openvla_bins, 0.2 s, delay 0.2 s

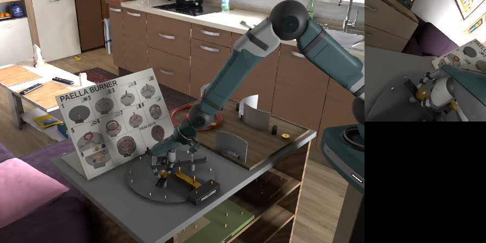R -61 165 1169, -1 89 46, -99 -8 13, 3, tips 0 34 124, 30 59 125, 7 45 69. Base. Camera 751, 1 -89 -46

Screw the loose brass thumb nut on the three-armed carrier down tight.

128 128 128 128 128 128 1 130 128 126 125 129 127 128 128 128 128 128 128
